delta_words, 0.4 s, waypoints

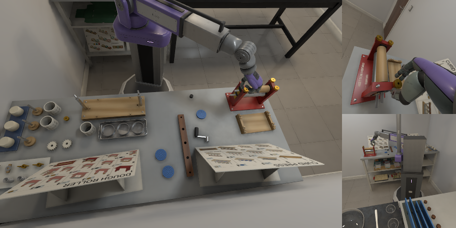R 443 668 479, -2 100 0, 88 1 -47, 29, tips 15 25 122, 24 69 123, 7 69 123, -9 31 75, -19 32 68. Base. Camera 1705, 6 90 43, 100 -7 0

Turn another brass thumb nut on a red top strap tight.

R left 1 up 1 away 1 tipaway 1 ccw 44 tipright 1 close 1t500499500i500499500m500500500r499501503l500501501 B500500500
